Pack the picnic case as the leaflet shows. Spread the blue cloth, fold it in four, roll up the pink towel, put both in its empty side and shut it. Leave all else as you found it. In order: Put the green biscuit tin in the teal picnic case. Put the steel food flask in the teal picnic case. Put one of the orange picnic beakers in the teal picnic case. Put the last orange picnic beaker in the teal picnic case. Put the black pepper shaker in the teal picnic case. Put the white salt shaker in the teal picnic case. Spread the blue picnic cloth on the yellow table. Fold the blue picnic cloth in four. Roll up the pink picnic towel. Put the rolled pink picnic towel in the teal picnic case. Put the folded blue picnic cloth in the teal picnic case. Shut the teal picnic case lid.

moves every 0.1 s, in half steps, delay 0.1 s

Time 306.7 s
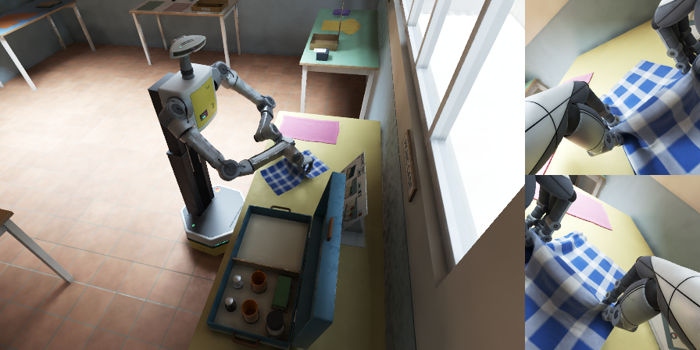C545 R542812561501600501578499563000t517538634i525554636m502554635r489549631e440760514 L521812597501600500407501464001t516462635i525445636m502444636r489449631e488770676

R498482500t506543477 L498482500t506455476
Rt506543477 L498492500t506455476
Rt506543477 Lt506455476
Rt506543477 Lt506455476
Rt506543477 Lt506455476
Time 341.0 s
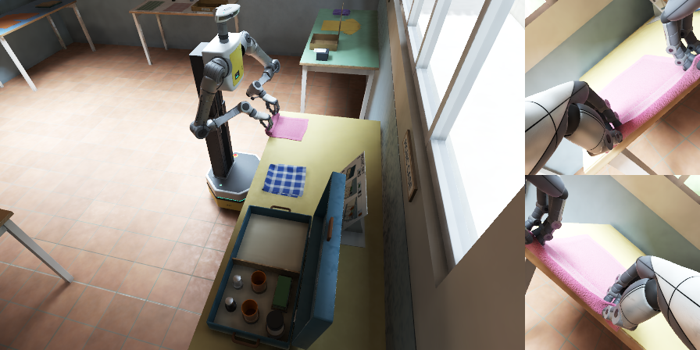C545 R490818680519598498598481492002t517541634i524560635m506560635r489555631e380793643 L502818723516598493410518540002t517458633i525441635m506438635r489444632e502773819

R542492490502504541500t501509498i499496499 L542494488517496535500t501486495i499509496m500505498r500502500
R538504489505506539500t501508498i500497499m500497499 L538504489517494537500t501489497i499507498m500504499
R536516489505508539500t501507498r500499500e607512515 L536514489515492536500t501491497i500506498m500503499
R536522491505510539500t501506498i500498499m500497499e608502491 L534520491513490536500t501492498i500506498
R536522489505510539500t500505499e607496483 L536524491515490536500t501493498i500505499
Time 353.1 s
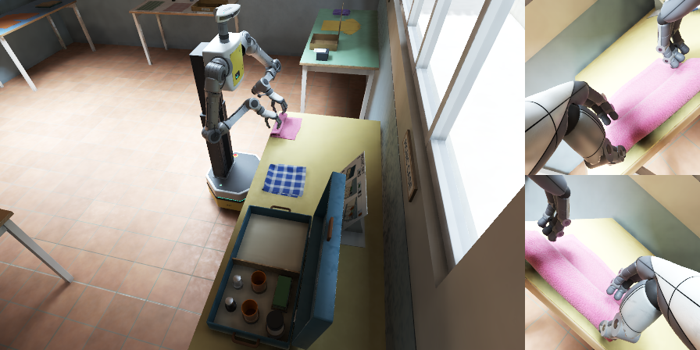C545 R500814676514599498599486492044t514521634i525581635m507581635r489581631e397795634 L511814719513599494410514541044t514479634i525419635m507419636r488419631e502774818

R490524497498500473500 L492524499489500476500e479512507
R492520501499498482500 L492518499492500483500
R488526502500500488500 L488524502495500491500
R481532503499500490500i500499500 L481532505495500491500
R475526505499500482500e445482519 L475526509492500485500
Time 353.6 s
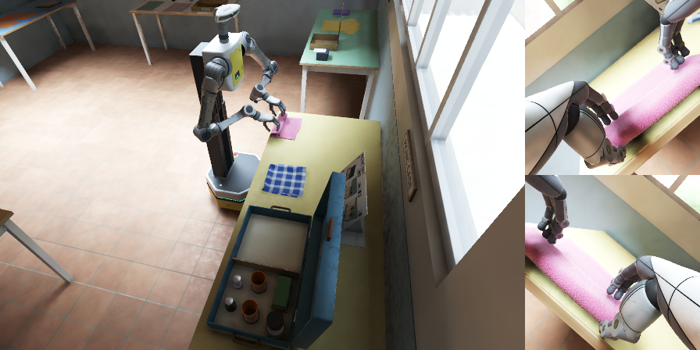C545 R499819675531595497595469493044t514521634i525582635m507581635r489582631e383791635 L510819718529595487414532539044t514479634i525419635m507419636r488419631e496777820

R473514504498500471500m500499500r500499500e431478533 L473516508489500474500t500499500m500501500r500501500
R475508505497500463500e424478552 L477512507486500468500
R479510505497500461500e433480557 L479514507485500466500
R481516505497500461500e462482515 L483512506483500465500
R481520505497498463500t500502500i500498500m500498500r500499500e498488457 L485512504483500465500t500499500i500501500m500501499r500501500
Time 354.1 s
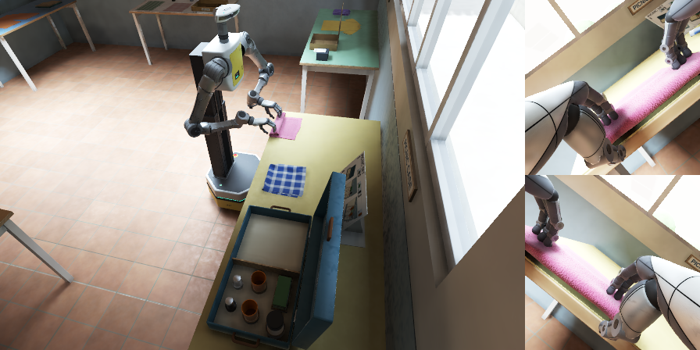C545 R494824676551586495586449493044t514521634i525581635m507581635r489581631e367786645 L505824720547586479422551535043t514479634i525419635m507420636r488419631e488781821

R486516502499498464500t500504500r500496500e524494427 L490510503484500468500t500498500r500504500
R492508499499498465500t501511498i499494499m499497499r500494500e538500431 L492508501488500472500t501490498i500505499m500503499r500505500
R496502499499500465500t500502500i500498500m500497500r500498500 L492506501488500472500t500498500i500502500m500503500r500502500
R496502501499500465500t500504500i500497500m500498500r500498500 L494506503486500470500t500498501i500504501m500504501r500502500
R498500502498498471500t501515497i499491499m500495499r500496500 L495504503487500474500t500500502i500503501m500504501r500502500
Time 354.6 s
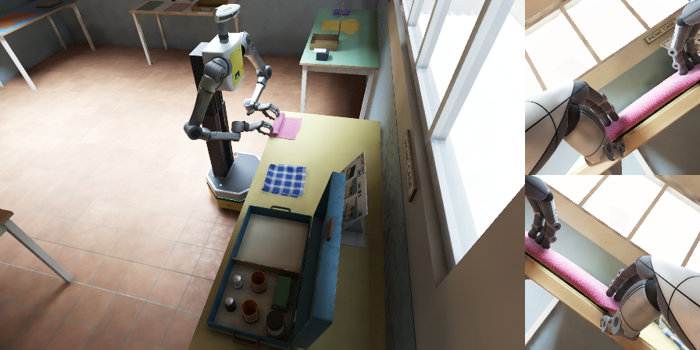C545 R491827677577563493563423495032t515528633i525576635m506577635r489576631e371785633 L503826720571563468442578526034t515473633i525422635m506423635r488424631e484785818

R500498500499498482500t500500501i500498500m500498500r500497500 L498500502492500483500t500497500i500505500m500505500r500504500
R500496500t500499501i500498500m500496500r500497500 L500494500t500496499i500504499m500502499r500505500
R500492500500500502500t500503500i500497500m500498500r500496500 L502492500501500504500t501487497i500509498m500504499r500507500
R502490500500500512500t502521493i499488497m500495498r500496500 L502490500505500511500t500500501i500502500m500501500r500501500
R502488500502500516500t500500501i500500501m500499500r500498500 L502488500506500513500t500500501i500503501m500504501r500502500e513488510
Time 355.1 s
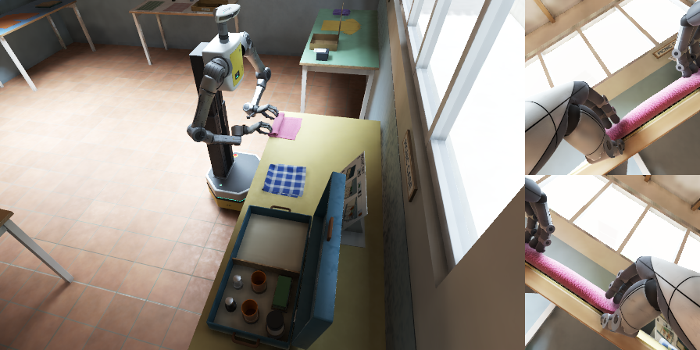C545 R492826677585552494552415496023t516532634i524571635m507572635r489571631e376786629 L503826720578552465452585521023t516468633i525429635m506428635r488430631e483786816

R502486500502500512500t499496502i501501501m500497501r500496500 L502488500506500513500t500500501i500503501m500504501r500503500
R502486498501500506500t499495503i501500501r500495500 L504488499t501496500i500505500m500505500r500505500
R502490498i500496500m500496500r500495500 L502492498t501495500i500505499m500506499r500505500
Rt500502500i500496500m500495500 Li500502500m500502500
Ri500497500m500495500 Lt501484495i499510497m500505498r500505500
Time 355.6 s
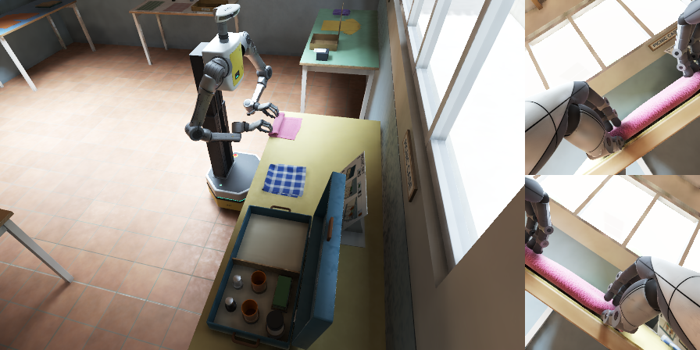C545 R492823677580560494560420496015t516536634i525567635m507568635r489565631e373785630 L504823720573560467445580524015t516465634i525434636m506433636r488434632e485784818

Rt501513496i499494498m500498499r500497500 L498496502500500500500t503470487i498518493m500509496r500505500
R498492502500502512500t503527489i498486495m500494497 L498492502505500511500t503471487i497517493m500510496r500505500
R498486502502502529500t503530487i498485494m499493497r500497500 L498486502511500524500t502478490i497514494m499506497
R495482503503500537500t502522490i498488495m499494497 L496484501514500532500t501482492i498513495m499505498
R494482503503500535500t502519492i498490496m500495498 L494484501516500532500t501486494i499511496m500503499r500501500e508488515
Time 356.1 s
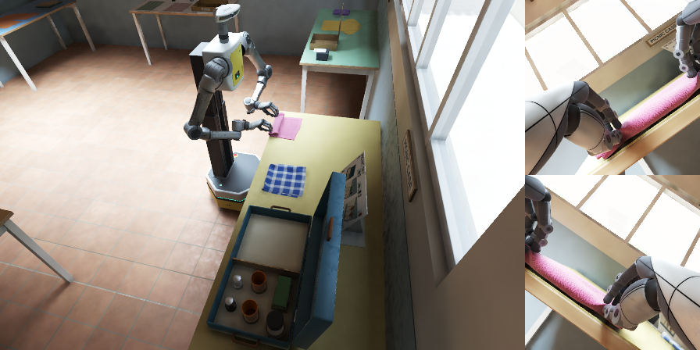C545 R492823677574567494567426494001t518545632i525561634m507564634r489561632e369784635 L504822720568566469439575527000t518456632i524439635m507440634r488442632e485783820

R494480501502500533500t501515494i499491497r500499500e455498621 L494484501516500532500t500490497i499509498m500502500r500501500e511490510
R498480498502502531500t500510496i499494498m500497499r500499500e483504578 L496484501514500530500t500495499i499506499m500501501r500501500
R500482500502500533500t500508498i499495499m500498500e518512502 L498484500514500532500t500497499i499505499r500502500
R498488502503500537500t500505498i499497499r500499500 L500484498516500532500t500497499i499504499
R500490500503500539500t500504499m500499500 L503484496516500532500t500498500i500503499r500502500
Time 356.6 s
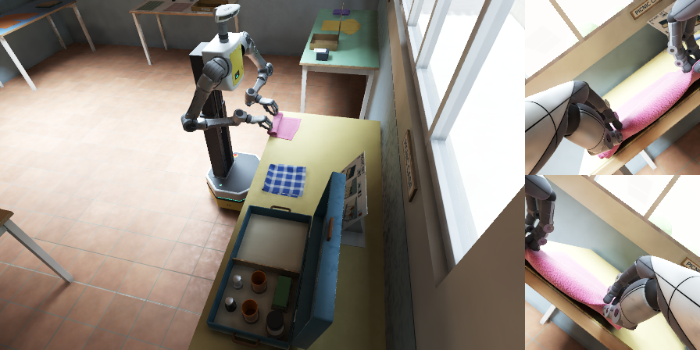C545 R491819677554584496584446493001t518544633i524561635m507564634r489560632e362785653 L502820721548585478422553535001t517458633i525440635m506440635r488443632e487781822

R504488499503500539500t500503499i500498499r500499500 L507484495516500531500t500499500
R521484497501500536500t500501500i500499500 L521484493514500532500t500499500i500502500e537490483
R538482491501500536500t500501500 L538482489514500532500e552482477
R550482489503500539500t499500500i500499500 L548482487516500532500t500499500e558476474
R552484489503500539500i501500500 L551482485516500532500r500501500e558474472
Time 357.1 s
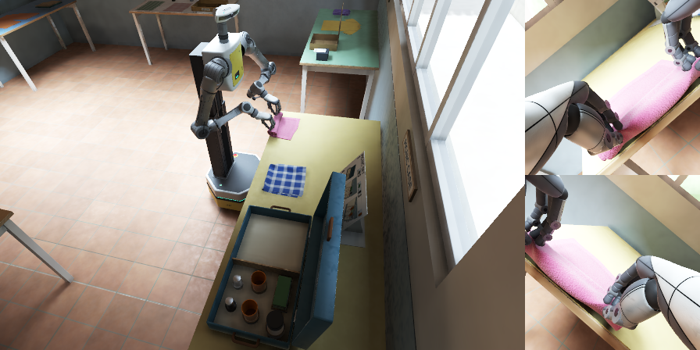C545 R494816676521598498598479493003t517543634i524561635m507563635r489558632e382793643 L505816720518598491411520540002t517460634i525441636m506441635r488445632e495778819

R546492488503502537500 L546492486516498532500e555476471
R540504489503506537500i500501500 L540504489514494532500e547480470
R536514491503508537500t500499500m500501500 L534514491514492532500
R533520493503508537500e599502502 L534520491514492532500
R534522491503510535500e594494495 L534522491514492532500
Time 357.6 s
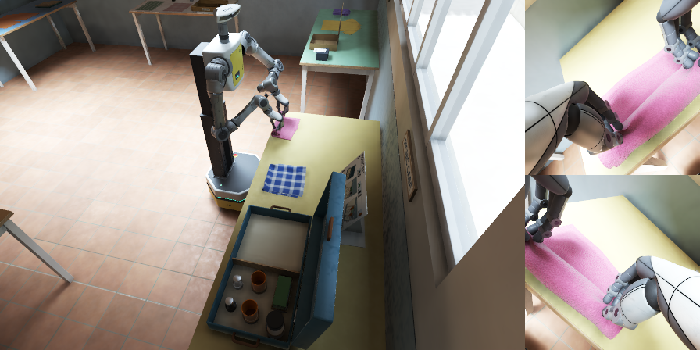C545 R504816674487599502599513490004t517542634i525562635m507563635r489558632e413800645 L516816717488599504408487538003t517460634i525442636m506441635r488446632e507773812

R536522489505510535500e590490488 L534524491514490532500
R536524491505510535500r500501500e587486484 L534524491513490534500t500499500i500499500m500499501r500498500
R534522491505508533500t500497500i500501500r500504500e582482477 L532524490512492532500i500498500r500495500
R521514493502504514500t499493501i500506501m500504501r500509500e545488480 L523512493504496515500t500503500i500494500m500495500r500489500
R509504495499500494500t499497500i500503501m500501501r500505500e504496482 L510502497497500495500t500499500i500498500m500499500r500494500
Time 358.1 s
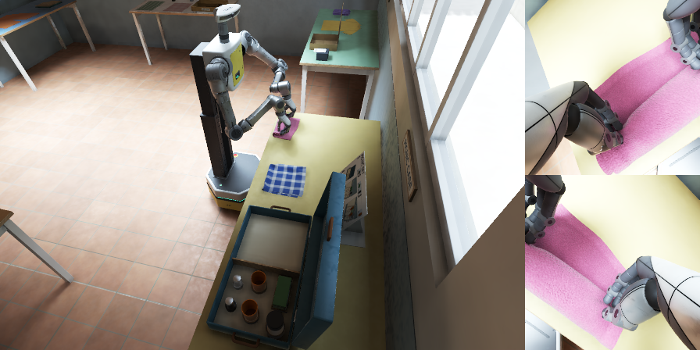C545 R512822672460591507590541484006t517540634i525562635m507564635r489559632e435797642 L523822715461591513413459528004t517461635i525441635m506440635r488445632e515769804

R500496498498496484500t499495500i500506501m500504501r500506500 L500496500494504485500t500501499i500496500m500497500r500494500
R500494500498496484500t500497500i501505501m500503501r500501500 L498496500496504483500t500500499i500499500m500499500r500499500
R502498498498496488500t499494500i501508501m500506501r500504500 L502496498496504487500t499504499i500496500m500496500r500496500
R504500499497498490500t499497500i500504500m500503500r500501500 L504498499495502489500t500501500i500499500m500499500r500499500
R504498499499498490500t499494500i500503500m500504500r500504500 L504498501497502492500t499504500i500496500m500496500r500496500
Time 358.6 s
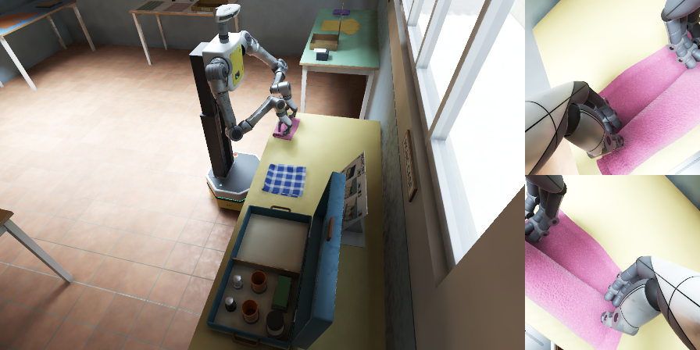C545 R515822671464593506592536485019t516533634i525569636m507568636r489568631e434796639 L526822714466593512412464531012t516464634i525436635m506436635r488435632e514770805

R504496499499498492500t499497500i500499500m500500499r500502500 L504498501499502492500i500498500m500498500r500498500
R502496498499498494500t499494500i500503500m500503500r500505500 L504496499499502494500t499506499i500495500m500495500r500495500
R504496499499498494500t499492499i500506500m500506500r500507500 L504498499497502494500t499508499i500493500m500493500r500493500
R504496499499500494500t498489499i500509500m500509500r500509500 L504498501t498512499i500491500m500491500r500490500
R502494498499500494500t500499500i500501500m500501500r500501500 L502496500499500496500t499505500i500499500m500498500r500498500
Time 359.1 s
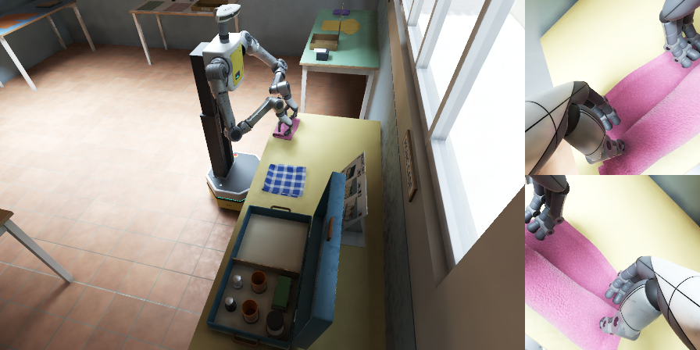C545 R516822671470595504594530486033t514524634i525574636m507573635r489574632e433796637 L528822714472596510410470533027t515472634i525429635m506429635r488429632e514770806

R500480500499498494500t500502501i500501500m500502500r500501500 L502478498499500494500t499504500i500498500m500498500r500498500
R498462500499498494500t500502501i500502500m500502500r500502500 L498462500497502494500t499505500i500496500m500496500r500496500
R485458504498496486500 L483458504494504487500t500502500i500494500m500495500
R469466508497494477500 L466468509491506479500t500499501
R452478511496492469500 L454478512490508472500t500497501i500499500
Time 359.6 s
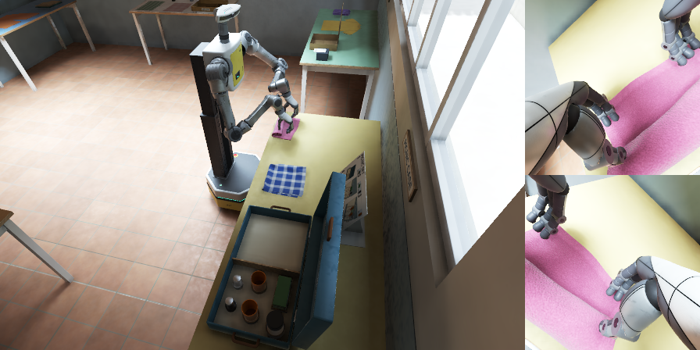C545 R517816671477597503597523487041t514522635i525579636m507579635r489580632e432796636 L528816714478597508409477535044t513481633i525422636m506422635r488421632e514769808

R446484513497492465500 L448482513488508468500e468514530
R446488513497494465500 L445486515486506468500e461518531
R450490511497496467500 L450490513486504468500e458522528
R467494507499498478500 L466494509491502479500
R483498504
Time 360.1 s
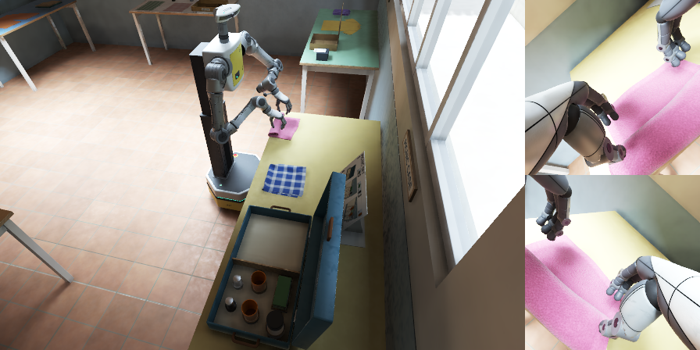C545 R506812673506600499600494492042t514521635i525580636m507580635r489580632e409796633 L517812717506600498409506541042t514478634i525420636m506421635r488420632e505773815

hold
R500502500500500500500
hold
hold
hold
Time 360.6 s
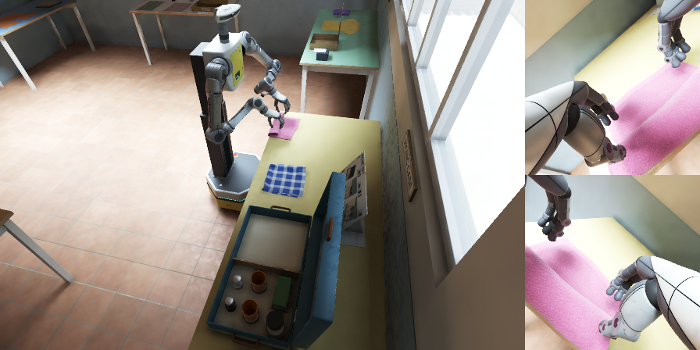C545 R504812674510599499599490493042t514521635i525580636m507580635r489580632e404796633 L516812717509599496409510541042t514478634i525420636m506421635r488420632e503774816

hold
R502500500 L500500498
hold
L500500500
R498498500
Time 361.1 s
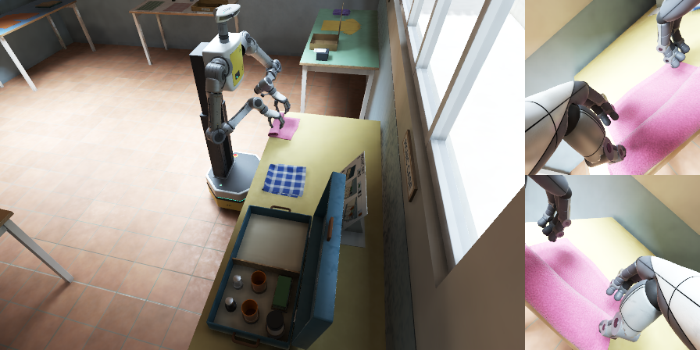C545 R504812674510599499599490493042t514521635i525580636m507580635r489580632e405796633 L516812717509599496409510541042t514478634i525420636m506421635r488420632e503774816

hold
L498498500
R496500501i500501500m500501500 L494500501t500501500i500499500m500499500r500499500
R485502504 L486502502498500498500
R471506508500500498500 L471506506
R454512512499500496500 L454512512498500498500
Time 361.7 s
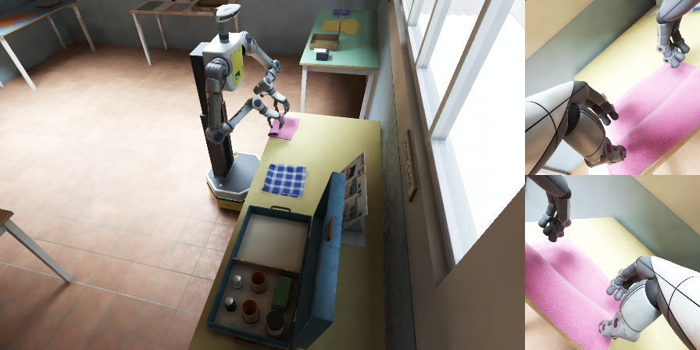C545 R503812674510599499599490493043t514521635i525581636m507580635r489580632e404796633 L515812717510599496409511541043t514479634i525420636m506420635r488419632e502775816

R450514511499500496500 L450514513499500496500e470514510
R458512510501500496500 L458510510e479510509
R475514505499500490500t500499500m500501500r500501500 L475514507495500491500i500499500m500499500r500499500e481508509
R488528502499502478500e442484498 L489526505491500481500
R492538501498502467500t500498500i500501500m500501500r500502500 L492538503486500470500t500502500i500498500m500498500r500498500
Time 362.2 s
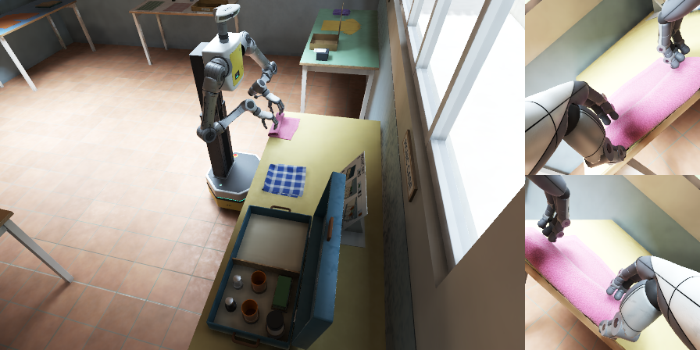C545 R494816676517598498598483492043t514521635i525581636m507581635r489581632e390793634 L506816719516598493410517540044t514479634i525419636m506419635r488419632e495778818

R492542501497500463500i500502500m500501500 L492542503484500468500i500499500
R490536501497498467500t500501500i500499500m500499500r500499500 L492536503486500470500t500499500i500501500m500501500r500501500
R494524501497498475500 L495522503491500481500i500502500m500502500
R500510500500498486500t501504500i500496500m500497500r500497500 L500510500493502489500t501496500i500503500m500503500r501503500
R504504499499500492500t501505499i500497499m500499500r500494500 L504504499497500494500t500496500m500501500r500505500
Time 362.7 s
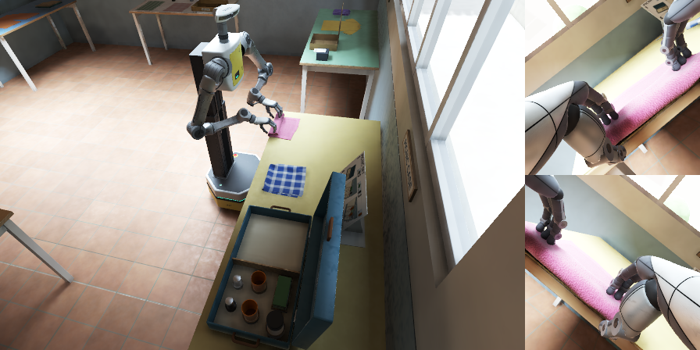C545 R494824676542591496591458493043t514521635i525580636m507581635r489581632e374788638 L505824720538591483417542537044t514479634i525419636m506419636r488419632e487781822

R504500499499500492500t501515497i499491498m500496499r500493500 L504500499497500494500t501486498i499507499m500504499r500506500
R502500498501500492500t500503500i500497500m500498500r500498500 L502498500497500494500t500498500i500503500m500503500r500502500
R502498498501500492500t500501501i500497501m500496501r500497500 L502498500497500494500t500498500i500504500m500505500r500503500
R502498498499500492500i500498500m500496500 L504498501497500494500i500504500m500504500r500503500
R504498499499500492500t500503500i500495500m500495500r500495500 L504498499497500492500t501497500i500505500m500505500r500506500e506498497
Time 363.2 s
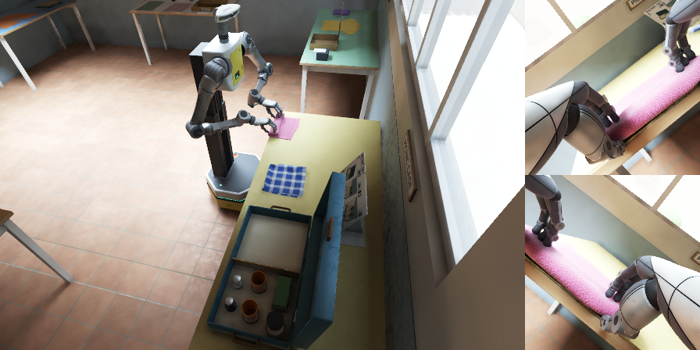C545 R495824676547588497588453493031t515528634i525574636m507577635r489575632e371788640 L507824719543588480420547536032t515472634i525425635m506423635r489424632e487781822

R504498499499500490500t500505499i500497499m500498499r500496500 L504498499497500492500i500504500m500505500
R504498499500500486500t502521494i499489497m500494498r500495500 L502498498495500489500t501496500i500505500m500505500r500505500
R503498496498500484500t504535485i498481493m499490496 L502500500494500485500t501496500m500505500
R502500498498500488500t504536482i498479492m499489496 L502500500494500487500i500505500m500505500r500505500
R502498500499500494500t503529485m500490497r500498500 L504496499t501496500m500505500
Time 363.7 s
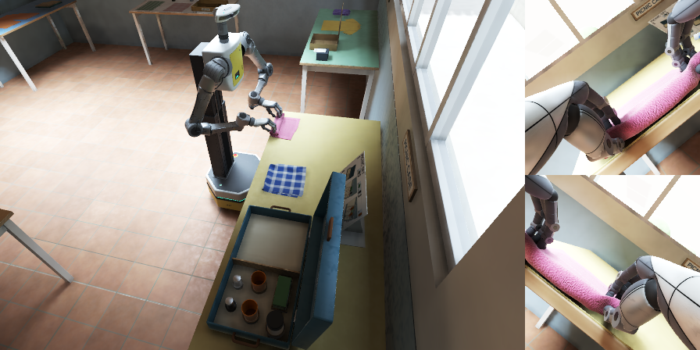C545 R497823676557582495582443494007t518543631i525566634m506569634r489568632e369787645 L508824719552582477425557534019t516467634i525432635m506432636r489432632e487781822

R505492497501502504500t503529485i497481493m500490497r500497500 L506492497501500504500t501496500i500505500m500505500r500504500
R509486495503502519500t503529485i496480493m500489497r500496499 L508490497509500519500t501496500
R510488497503500533500t503530484i497479492m499488496r500496499 L508488497514500530500t501496500i500504500m500504500r500503500e520490499
R508490501503498539500t504531483i497478491m499488496r500495499 L508488497515500534500t500495499i499504499m500503499r500503499e527490494
R504492503501498535500t504532483i497478491 L506488497512500528500t502479493i498513496m500508497r500506499e523492493
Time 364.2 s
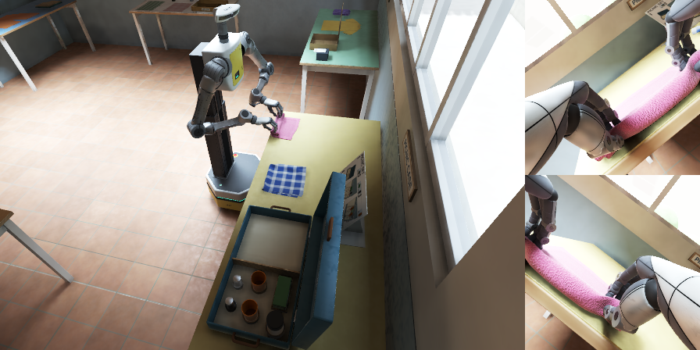C545 R499822675545589497589455493006t518543631i525564634m506567634r489565632e373789643 L510822719540590481418544537011t516464635i525437636m506437636r489437632e489780822

Rt504533483m500489496 L500494498508500515500t504467486i497519492m499511495r500507500
Rt504534483i498478491m500489496r500497500 L498496502t503472489i498516494m499509496
R496498501t504534482i497477491m500488496 Lt502477491i498512495
Rt504534481i498476490m500488495r500496499 L498498502t502481493i498510496m500507497r500503499
Rt504533482i501477490 Lt501485495i498508497m500506498
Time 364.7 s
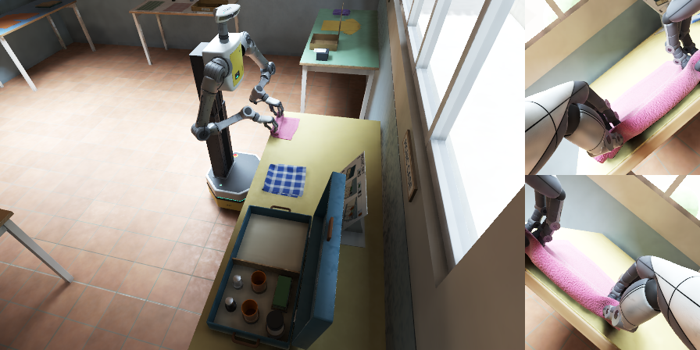C545 R498821675535594497593465493005t517543632i518564635m506565635r489563632e380791638 L510821718531594486414534539006t517462634i525440635m506439635r489443632e492779821

Rt504533483i504478491 Lt501488497i499507498m500505499
Rt504532484m500490496 Lt501490497i499505498m500504498
Rt504531484i502478491 Lt501492498i499505499m500503499
Rt503530486i496480492r500496499 Lt501493498i499504499r500503499
Rt503528487i496482493 Lt501494499
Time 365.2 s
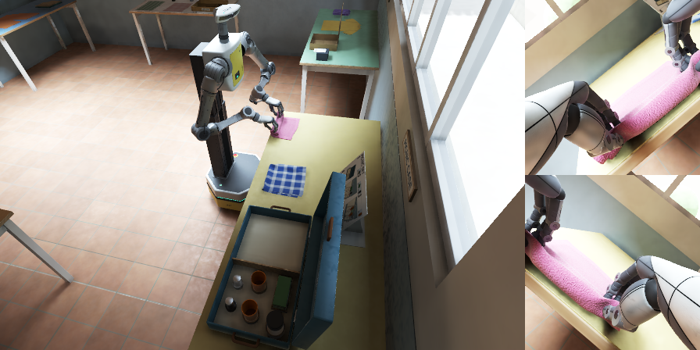C545 R498821675535594497593465493005t517543633i526563635m507565635r489563632e380791638 L510821718531594486414534539007t516463635i525440636m506439636r488444632e492779821

Rt503526488i497482493m499490496 Lt501494499i500503499
R498498500500500502500t503526489r500496499
R498486500501500508500t504535481i496477489m499487494 L498486500503500506500t502482494i499510496m500506497
R498470500501500518500t505537480i496475489m499486494 L496470499508500517500t504468486i497518492m500510495
R508466497502500527500t505537479r500496499 L508466497511500526500t506456476i495525488m499514493
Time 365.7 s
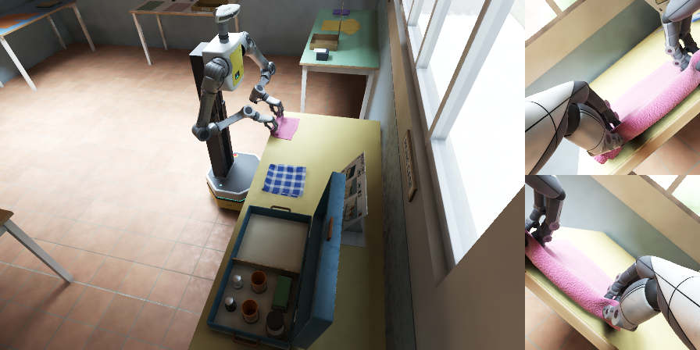C545 R498820675533594497594467493006t517542633i525563636m506565635r489562632e382792637 L510820718530594487414533539007t516463635i525440636m506440636r488445632e492779821

R527474494503500533500t505537479 L527474492514500528500t506457477e547480478
R542480492503500535500t505538479 L540480489516500531500t506457477e558474474
R546482488501500536500t505539479r500496499 L544482488516500532500t506457477i495524488m500514493r500502500e558472472
R542490490501502535500t505539479m500486494 L540490487514498532500t506456476r500503500e553474471
R536500491503504535500t505539478i495476489r500496499 L536500489514494530500t506456476i495524488
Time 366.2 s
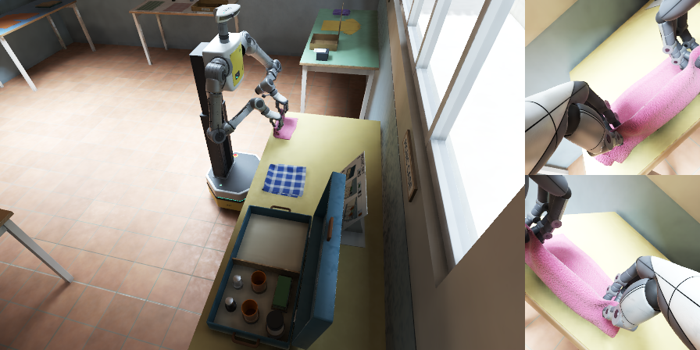C545 R506814673503600500600497492005t517542633i526562635m506564635r488561633e405796635 L517814716502600499409502541004t516462635i525442635m505441635r488446632e503774816

R532508490503506535500t505540478 L534508491514492530500t506456476m500514493
R534510491503508535500t505540478 L532510490514492530500t506455476
R534516491503510533500t505540478 L531516492514492532500t506455476
R532522490503510533500t505540478 L531524494512490532500t506455476
R527528492503508533500t505540478r501496499 L529530494512490532500t506455476
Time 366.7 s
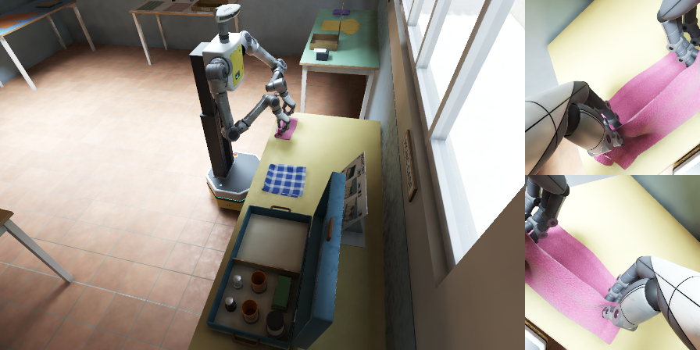C545 R514818672472596504595528486005t517541634i523561635m506563635r488560633e429797640 L525818714473596510410471533003t516463635i525444635m504442635r488447632e513770808

R525530493505508533500t505541478e566488505 L527532494512492530500t506454476m502513494
R517524494505506525500t506541478e549488495 L519524497507494521500t506454476
Rt506541478i498476489 L508512499503496510500t507454476
R498504498t506541478 Lt507454476
Rt506542478m500487495 Lt507454475m499514493
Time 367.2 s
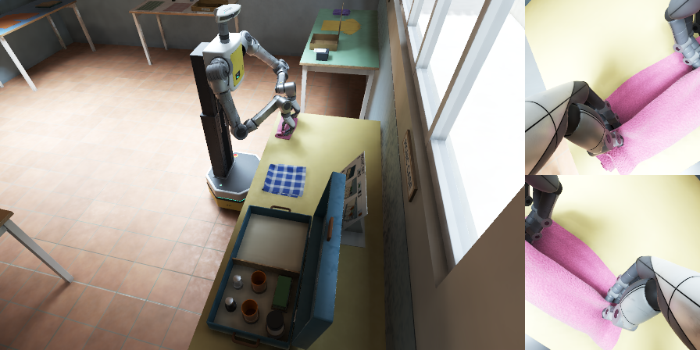C545 R518822670453588509586548483005t517540634i523560635m506562635r489559633e442795641 L529822713455588513416453526003t516463635i525444635m507442635r488447632e516769802

Rt506542477 L498502502t507454475
Rt506542477 Lt507454476i495523489
Rt506542477m499487494 Lt507453476
Rt506543477 Lt507453475
Rt506543477 Lt507452475i495523488
R496502501499500496500t505540479i498478489m500488494 L497502504501502496500t506455478i496521489m496513494r500501499
